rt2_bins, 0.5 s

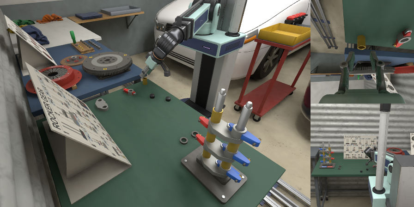R 550 54 829, 15 -57 -81, 97 25 0, 40. Camera 1031 758 1264, -49 -63 -60, -78 62 -2

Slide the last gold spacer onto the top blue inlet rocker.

0 127 128 120 129 128 127 148
